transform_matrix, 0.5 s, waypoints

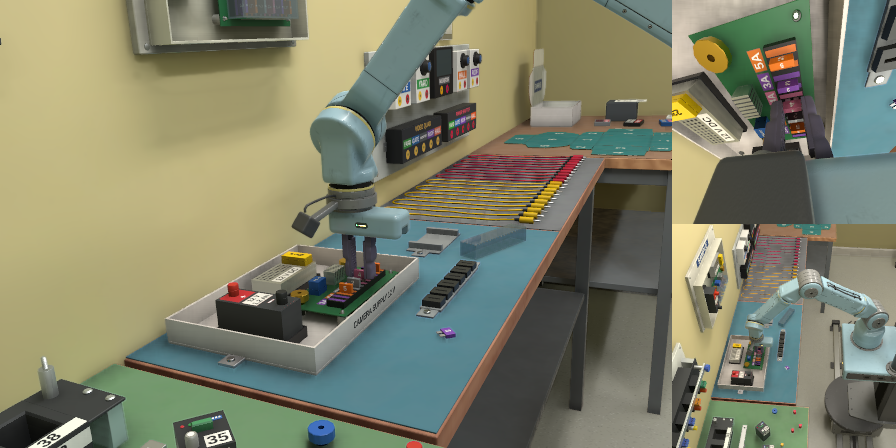R 612 118 44, 0 0 -100, -100 2 0, 17. Base. Camera 230 855 342, 47 -84 -27, -88 -47 -6
matrix: -0.021 -1.000 0.004 0.612 -1.000 0.021 0.005 0.118 -0.005 -0.004 -1.000 0.044; gripper: 0.017
base: 0.000 0.000 0.000

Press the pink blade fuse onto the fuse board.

matrix: -0.021 -1.000 -0.004 0.611 -1.000 0.021 0.004 0.118 -0.004 0.005 -1.000 0.027; gripper: 0.000
